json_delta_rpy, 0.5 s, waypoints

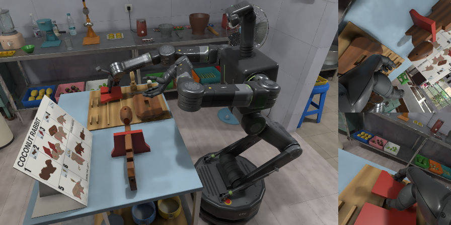R 741 -380 43, 31 0 -95, 0 -100 0, 51, tips 15 15 124, 23 82 125, 6 81 125, -10 40 60, -21 39 54. L 531 -45 225, 100 -1 8, -8 -11 99, 68, tips 15 -5 125, 21 -88 126, 4 -88 125, -12 -89 122, -28 -91 109. Base. Camera 593 939 772, -15 -80 -59, -98 19 -1

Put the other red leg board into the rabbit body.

{"right": {"position": {"x": -10.7, "y": 52.8, "z": 88.9}, "rotation": {"roll": 0.5, "pitch": -1.1, "yaw": 9.3}, "grip": 0.37, "thumb": {"thumb_x": 3.5, "thumb_y": 37.3, "thumb_z": -11.1}, "index": {"index_x": -0.9, "index_y": -18.4, "index_z": -3.1}, "middle": {"middle_x": -0.9, "middle_y": -20.0, "middle_z": -5.9}, "ring": {"ring_x": 0.0, "ring_y": 1.0, "ring_z": -3.0}, "little": {"little_x": -0.1, "little_y": 1.2, "little_z": -2.7}}, "left": {"position": {"x": -0.6, "y": 0.1, "z": 0.1}, "thumb": {"thumb_x": 0.1, "thumb_y": -0.1, "thumb_z": 0.0}, "index": {"index_x": 0.0, "index_y": -0.2, "index_z": 0.0}, "middle": {"middle_x": 0.0, "middle_y": -0.2, "middle_z": 0.0}, "ring": {"ring_x": 0.0, "ring_y": -0.2, "ring_z": 0.0}, "little": {"little_x": 0.1, "little_y": 0.1, "little_z": 0.2}}, "base": {"forward": 0.1, "left": -0.1, "turn_left": 0.0}}
